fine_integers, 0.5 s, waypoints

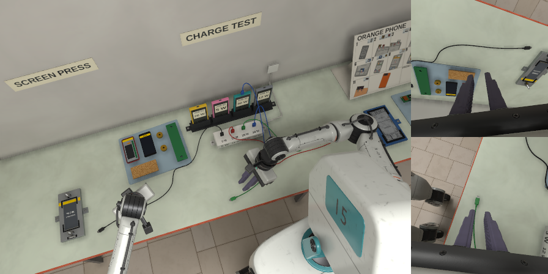R 375 16 100, 0 40 -92, 100 0 0, 21. L 489 402 190, 42 11 -90, -25 97 0, 25. Base. Camera 105 225 1215, 42 -13 -90, -44 -90 -7
37538,1632,10005,-19936,-19993,-4196,2070,48935,40233,19022,-3362,26746,750,2471,0,0,0

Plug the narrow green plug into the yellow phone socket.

36555,2502,5543,-20118,-19134,-4860,2070,48953,40247,19017,-3364,26745,760,2471,-9,-1,0
